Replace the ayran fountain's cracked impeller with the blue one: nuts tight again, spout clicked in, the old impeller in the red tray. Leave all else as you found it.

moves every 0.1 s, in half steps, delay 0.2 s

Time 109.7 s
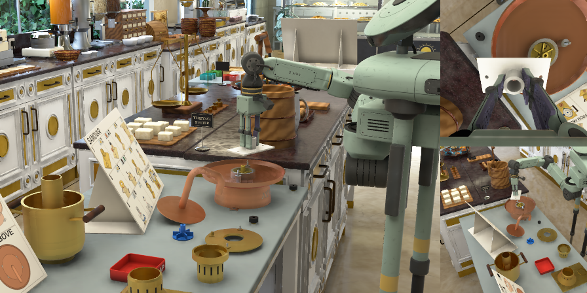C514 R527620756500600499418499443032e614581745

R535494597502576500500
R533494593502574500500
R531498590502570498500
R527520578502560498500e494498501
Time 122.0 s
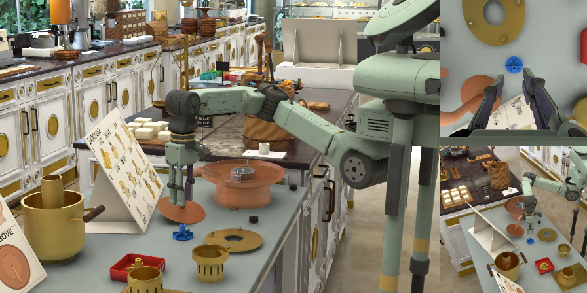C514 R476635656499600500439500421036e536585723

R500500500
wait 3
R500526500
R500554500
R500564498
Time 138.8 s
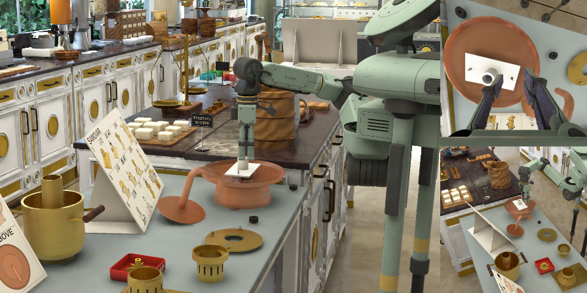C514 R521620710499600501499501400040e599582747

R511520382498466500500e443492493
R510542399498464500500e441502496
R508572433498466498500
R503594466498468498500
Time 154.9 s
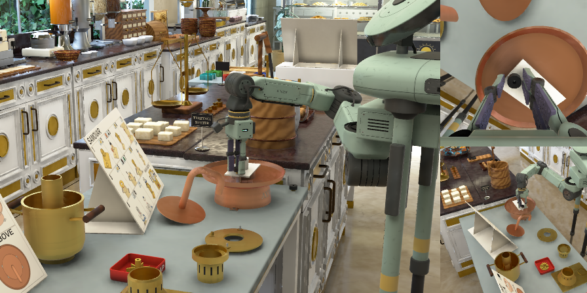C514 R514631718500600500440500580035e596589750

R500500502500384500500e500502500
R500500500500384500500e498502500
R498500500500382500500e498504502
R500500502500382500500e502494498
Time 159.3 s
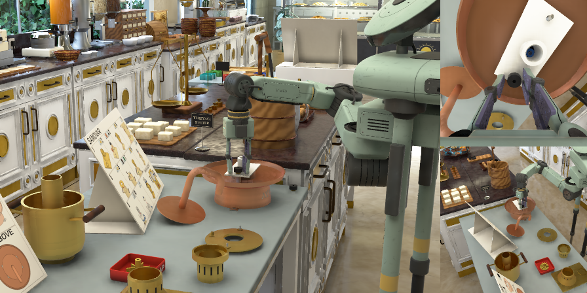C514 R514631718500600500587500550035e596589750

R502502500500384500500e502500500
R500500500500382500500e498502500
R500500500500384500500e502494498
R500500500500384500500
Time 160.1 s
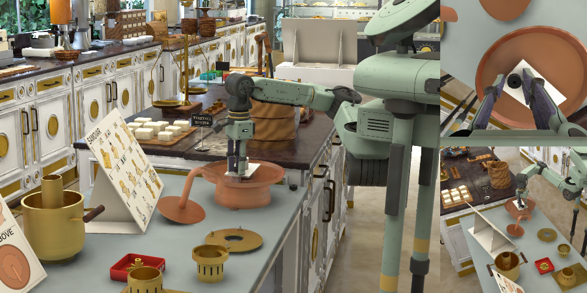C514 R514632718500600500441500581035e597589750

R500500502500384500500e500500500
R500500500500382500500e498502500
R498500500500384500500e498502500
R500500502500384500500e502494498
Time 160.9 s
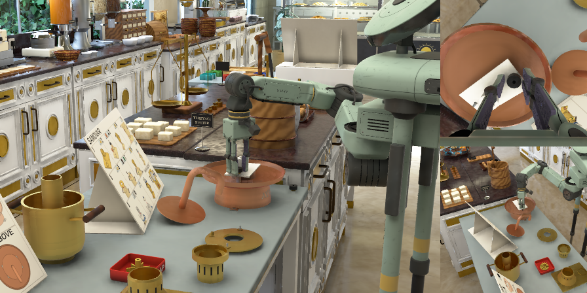C514 R514632718500600500435500424035e597589750

R500500500500452500500
hold
hold
hold
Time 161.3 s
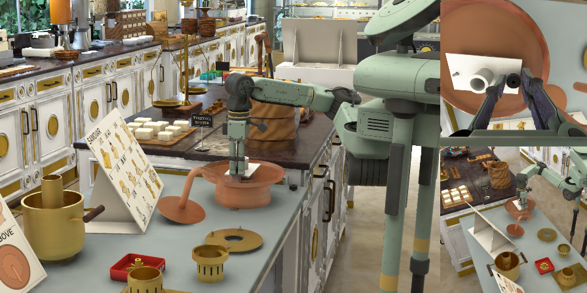C514 R514632718500600500480500402026e596591751

R500498500500548500500
R500500500500596500500
R500500500500614500500
R500500500502618500500e516446480
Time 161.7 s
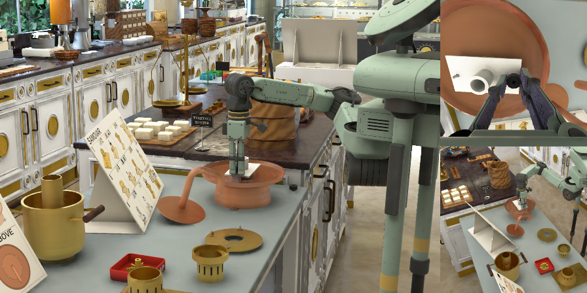C514 R514632718500600500456500410025e597588750

R500500500502614500500e509468487
R500500500500618500500e505484493
R500500500500618500500e500498500
R500500498500616500500e500498500
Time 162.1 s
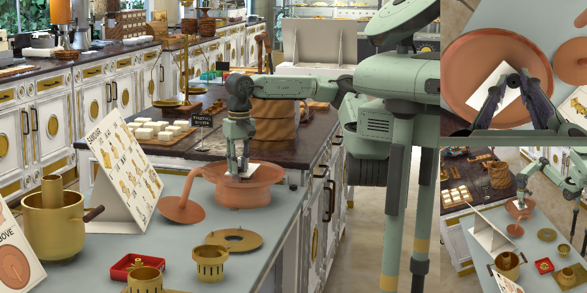C514 R514632718500600500403500477024e599581747

R500500498500618500500e500496498
R502500498500618500500e500502500
R502500498500616500500e500502500
R502500498500616500500e498506502
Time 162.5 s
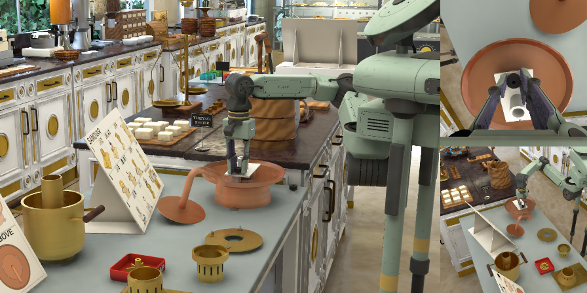C514 R514632718500600500422500563024e599580747

R502500498500618500500e498504502
R500500498500614500500e500498500
R500500498500616500500e498502500
R500500498500618500500e500496498
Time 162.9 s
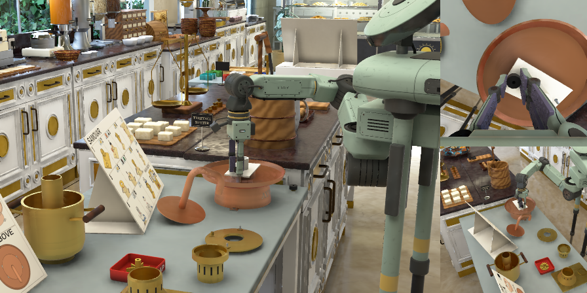C514 R514632718500600500500500600024e599581747

R500500498500616500500e500500500
R500500498500616500500e500498500
R500500498500616500500e500498500
R500500498500618500500e498502500
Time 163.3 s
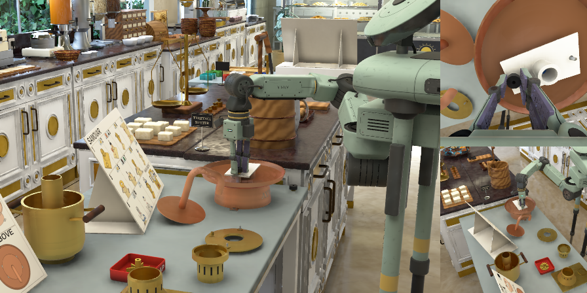C514 R514632718500600500578500563024e599581747

R500500498500618500500e500496498
R500500498500614500500e498502500
R500500498500602500500e500496498
R500498498500584500510
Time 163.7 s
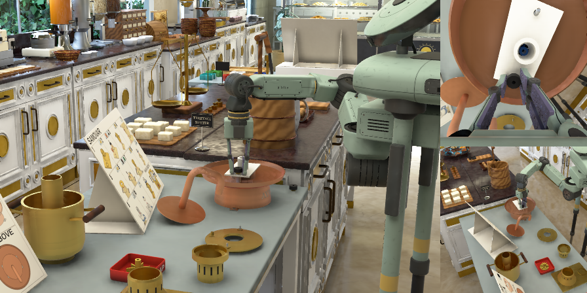C514 R514632718500600500598500478024e599580747

R500498498500550500500
R498498498500512500500
R498500500500456500500
R500500500500406500500e488548521
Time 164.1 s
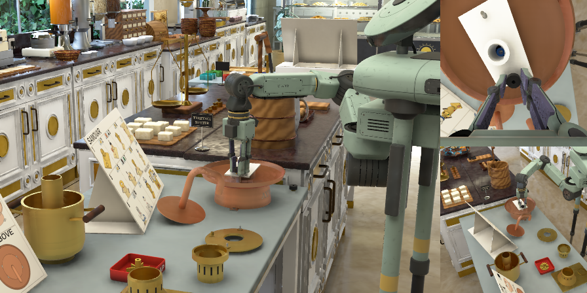C514 R514632718500600500574500433033e599577745

R500500500500384500500
R500502500500382500500
R500502498500382500500e489532509
R500500498500382500500e494516505
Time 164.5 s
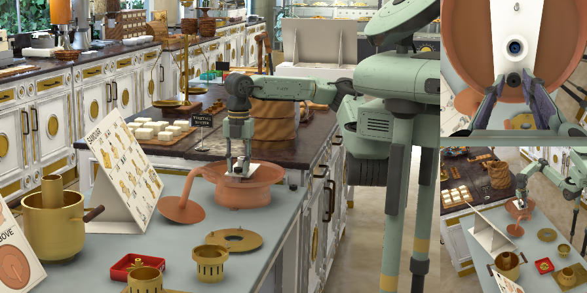C514 R514632718500600500600500496035e597587750

R500500500500382500500e500496498
R502500500500384500500e500500500
R502500500500382500500e500500500
R500500500500384500500e498502500
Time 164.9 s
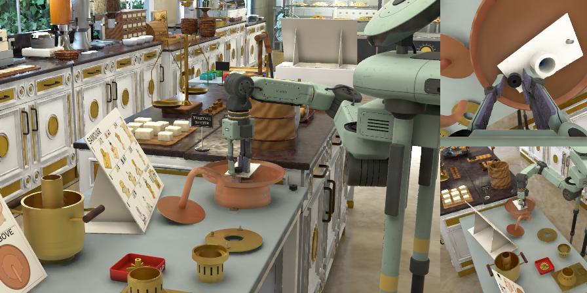C514 R514632718500600500565500576035e596589750

R500500500500384500500e502494498
R500500500500384500500e498506502
R502500500500384500500e500500500
R502502500500384500500e504498500
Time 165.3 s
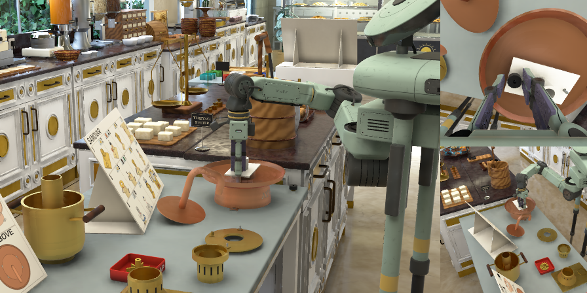C514 R514632718500600500471500596035e596590750

R502500500500380500500e500496498
R500500502500380500500e498502500
R500500502500382500500e500500500
R500500500500382500500e502494498
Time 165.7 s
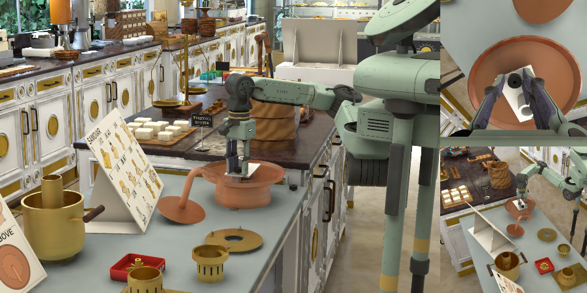C514 R514632718500600500412500547035e596589750

R500500500500384500500e500500500
R500500502500386500500e500502500
R498500502500384500500e498506502
R498500500500384500500e500494498
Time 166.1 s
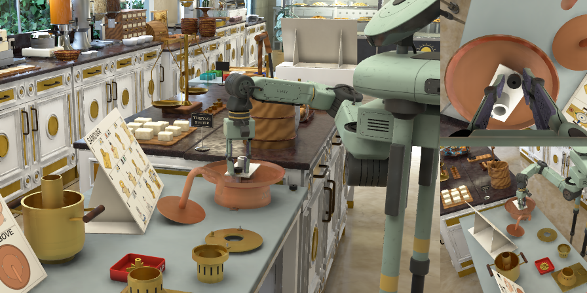C514 R514632718500600500413500451035e597589750

R500500500500394500500e500498500
R500500500500414500465
R500500500500450500500
R500500500500494500500
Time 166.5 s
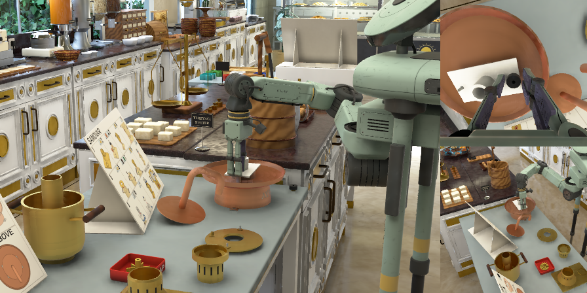C514 R514632718500600500467500406035e596591751

R500500500500548500500
R500500500500592500500
R500500500500610500500e514448483
R500500500500618500500
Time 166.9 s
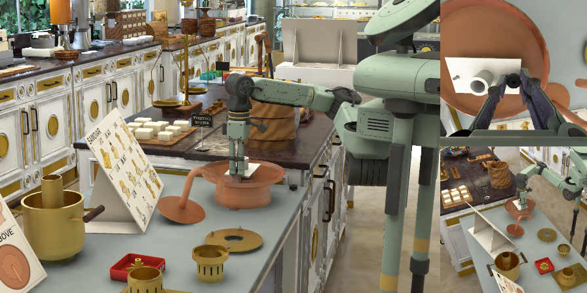C514 R514632718500600500456500410025e597588750

R500500500500616500500e507474489
R500500500500618500500e503486494
R500500498500618500500e500498498
R500500498500616500500e498500500
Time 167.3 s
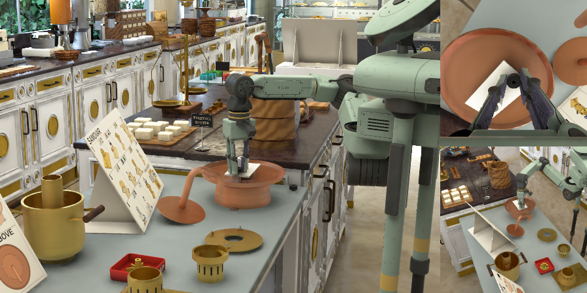C514 R514632718500600500402500478024e599580747

R500500498500618500500e498500500
R502500498500616500500e494508503
R502500498500618500500e498502500
R502500498500614500500e498500500
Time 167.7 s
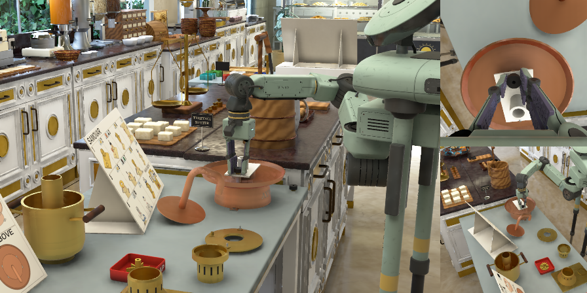C514 R514632718500600500422500563024e599581747

R500500498500616500500e498502500
R500500498500616500500e500496498
R500500498500618500500e500500500
R500500498500620500500e502494498
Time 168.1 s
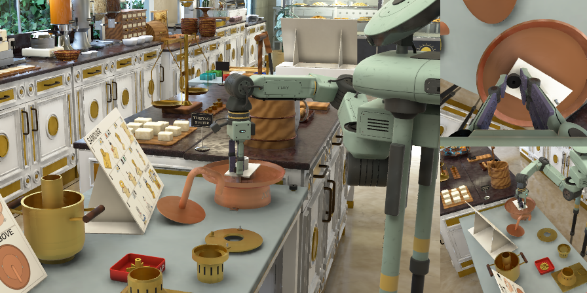C514 R514632718500600500499500600024e599581747

R500500498500616500500e500500500
R500500498500616500500e500500500
R500500498500618500500e500500500
R500500498500616500500e498502502
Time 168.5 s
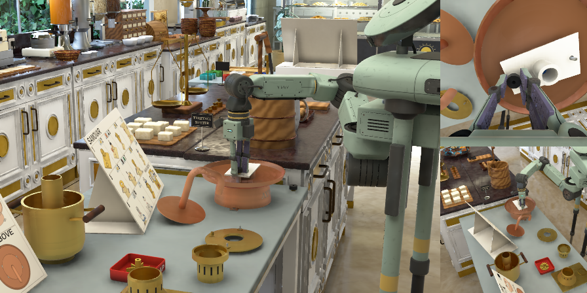C514 R514632718500600500585500553024e599580747

R500500498500616500500e500502502
R500500498500618500500e498506502
R500500498500606500500e504494498
R500500498500590500500
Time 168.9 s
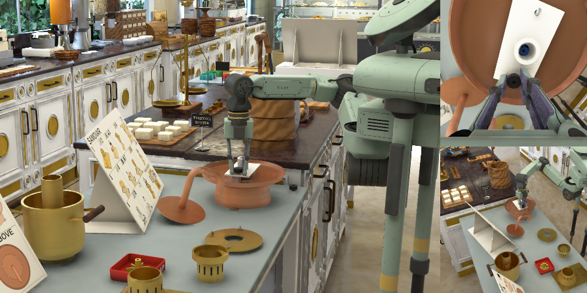C514 R514632718500600500595500469024e599581747

R500500498500556500500
hold
hold
hold
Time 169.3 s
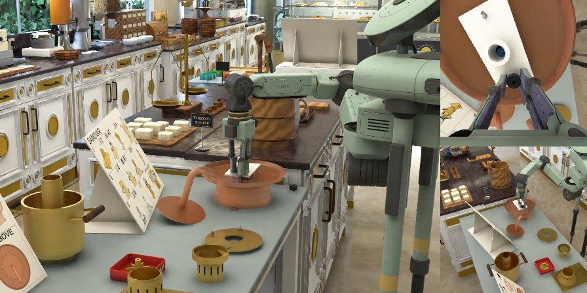C514 R514632718501600501574500433025e599577746

hold
R500500498500502500510
hold
hold
hold
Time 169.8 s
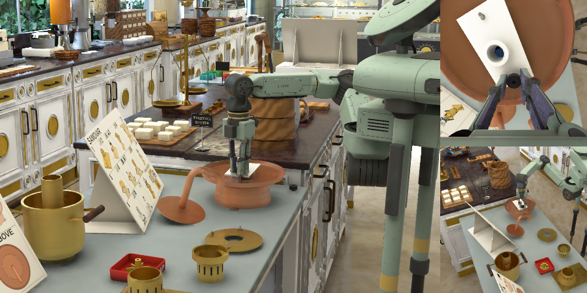C514 R514632718500600500574500433027e599577746

hold
hold
R500474500500472500500
R502448502498442500505
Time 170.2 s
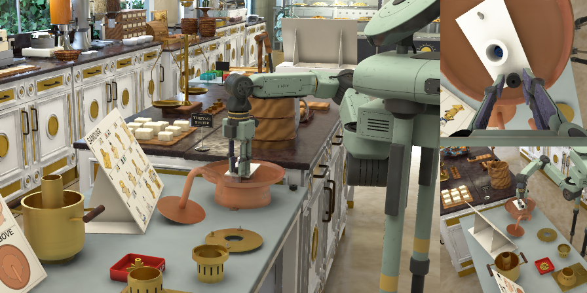C514 R514632718500600500574500432035e599577745

R513442511498418500500e503524510
R531452525500404500500e515538515
R550474541500400500500e540542514
R565492552500398500500e565530506
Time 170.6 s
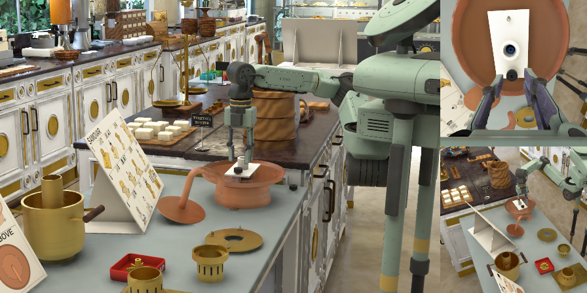C514 R517621720500600500599500484040e601582747

R572500555500400500500e580514494
R569500554502404500500e579506486
R569500554502402498500e575514487
R569500554500402498500e571512483
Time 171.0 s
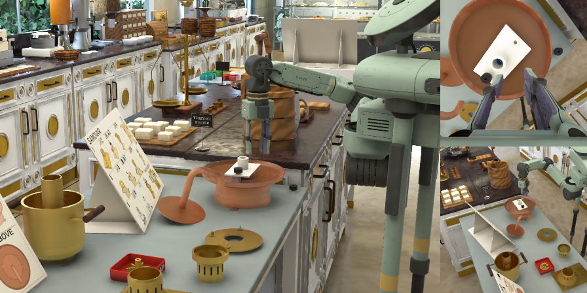C514 R532620732499600500582501557040e617587747

R570500556500402498500e572506477
R570500556500402500500e568508475
R565506550500402500500e565492468
R563514546502398500500e564476458
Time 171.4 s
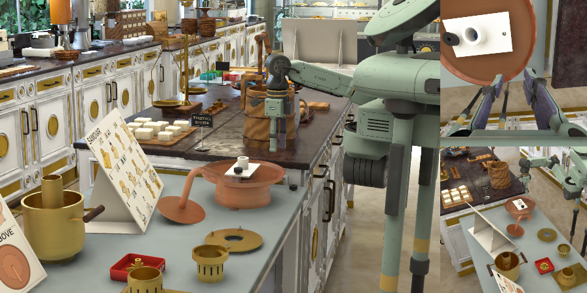C514 R548620744499600500523501597040e633589743

R550528537502398500500e551480463
R537544529502398498500e538496474
R522562518502400498500e525522492
R509576509500400500500e518534500
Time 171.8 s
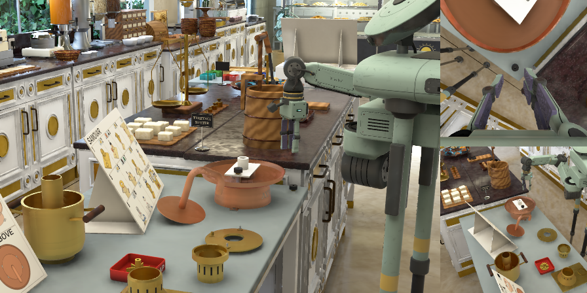C514 R559626753500600500448500585040e645587735

R502574502500412500500e512532503
R500558500500432500500e507530505
R500534500500460500500
R500514500500484500500
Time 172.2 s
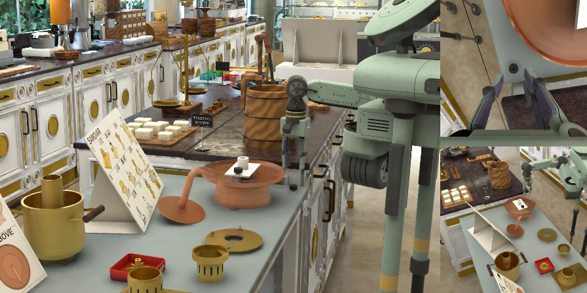C514 R560641754500600500407500537040e647594736

hold
hold
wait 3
R500520500
R502542498
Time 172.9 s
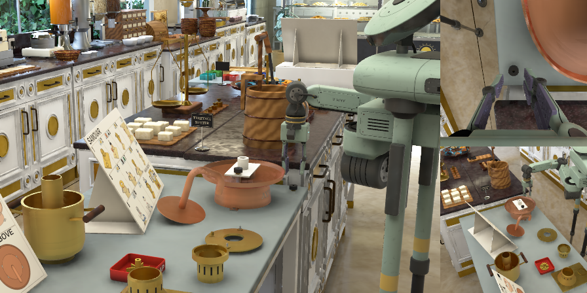C514 R560643754500600500405500530040e648595736

R500548500
R500542500
R500536500
R500530500
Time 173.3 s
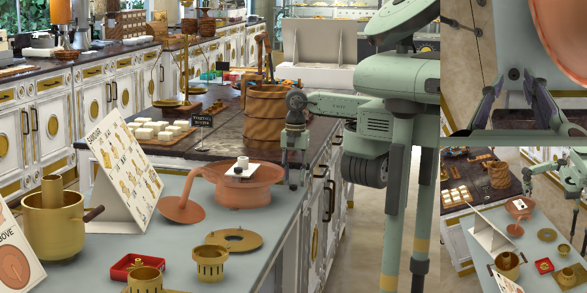C514 R560652754500600500405500530040e648600737

R500518500
hold
hold
R500500500500500500460
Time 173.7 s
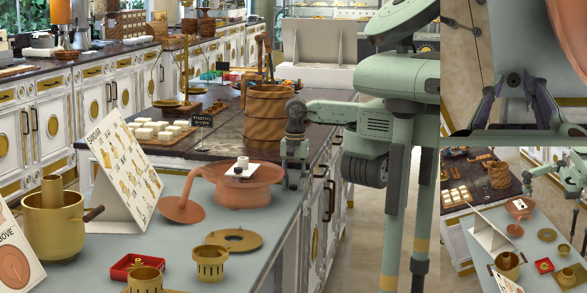C514 R560656754500600500405500530040e649602737

hold
hold
hold
hold
